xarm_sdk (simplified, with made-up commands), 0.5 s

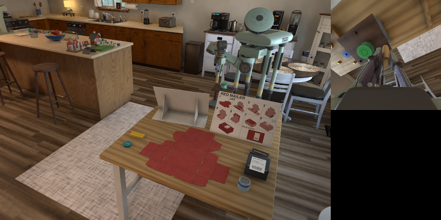R 617 -32 278, 0 0 -100, -14 -99 0, 20. Base. Camera 2201 1062 927, -59 -65 -48, -75 66 2
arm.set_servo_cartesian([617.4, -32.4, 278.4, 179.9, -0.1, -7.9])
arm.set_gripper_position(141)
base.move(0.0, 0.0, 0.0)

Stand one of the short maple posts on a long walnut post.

arm.set_servo_cartesian([616.8, -32.3, 276.0, 180.1, -0.1, -7.9])
arm.set_gripper_position(85)
base.move(0.1, -0.2, 0.0)
